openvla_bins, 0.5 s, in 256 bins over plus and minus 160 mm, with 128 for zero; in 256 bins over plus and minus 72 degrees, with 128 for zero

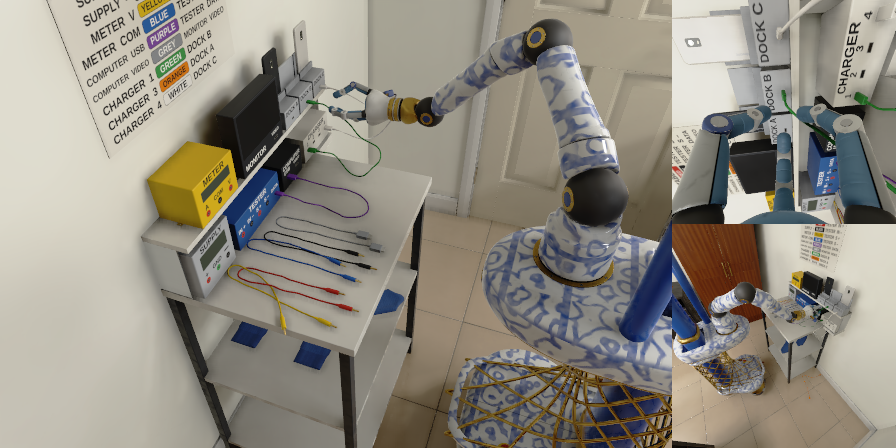R 3 -317 1450, -92 -15 36, -9 98 16, 33, tips 0 -25 147, 21 13 146, -21 12 146. Base. Camera 1749, -4 -74 -67

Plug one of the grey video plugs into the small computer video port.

143 149 116 94 157 117 61 128 128 128 128 128 128 128 128 128 128 128 128
